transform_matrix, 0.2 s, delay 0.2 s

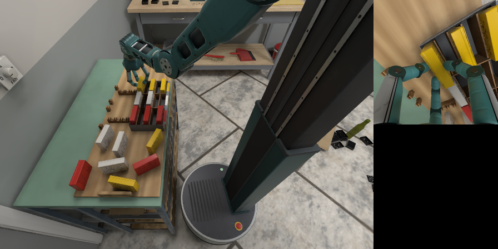R 401 -453 943, -3 -1 -100, -36 93 0, 29, tips 0 -21 152, 22 13 152, -18 11 151. Base. Camera 259 310 1505, -9 -61 -78, -99 15 -1
matrix: -0.932 -0.362 -0.026 0.401 -0.362 0.932 -0.010 -0.453 0.028 0.000 -1.000 0.943; gripper: 0.029; thumb: 0.000 -0.021 0.152; index: 0.022 0.013 0.152; middle: -0.018 0.011 0.151
base: 0.000 0.000 0.000

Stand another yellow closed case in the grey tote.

matrix: -0.932 -0.361 -0.025 0.401 -0.361 0.932 -0.013 -0.453 0.028 -0.003 -1.000 0.928; gripper: 0.014; thumb: 0.000 -0.019 0.150; index: 0.016 0.009 0.150; middle: -0.015 0.009 0.150
